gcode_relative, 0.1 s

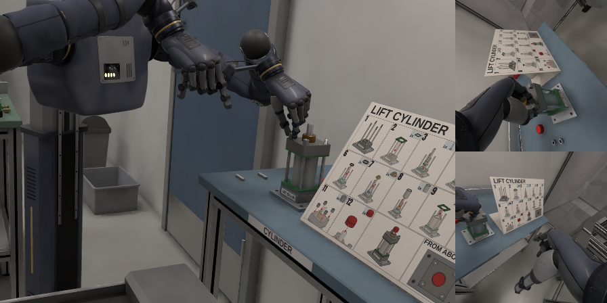R 467 -110 254, 1 26 -97, 100 -5 0, 72, tips 15 -12 123, 15 106 124, 6 44 74, -10 40 66, -21 39 60. L 552 139 166, 12 31 -94, -94 35 0, 1, tips 16 -36 124, 18 -58 125, 7 -45 63, -10 -42 57, -22 -42 52. Base. Camera 1056 -956 427, -51 82 -26, 83 54 9

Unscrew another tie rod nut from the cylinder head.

T1 G91 G1 X0.0 Y0.0 Z0.0 A0.0 B0.0 C0.0 S71.7
T2 G91 G1 X-0.5 Y0.0 Z0.0 A0.0 B-0.2 C0.4 S0.0
